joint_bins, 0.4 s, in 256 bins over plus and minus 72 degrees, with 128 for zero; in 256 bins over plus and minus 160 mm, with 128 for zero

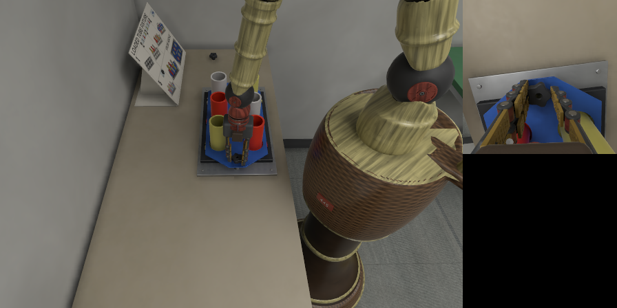R joints 51 20 46 104 5 9 -107, 291 -319 75, 1 0 -100, 77 -64 1, 36. Torso joints 412. Base. Camera 700 205 895, -38 -51 -77, -81 59 1

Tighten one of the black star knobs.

128 130 124 131 124 126 211 52 128 128 128 128
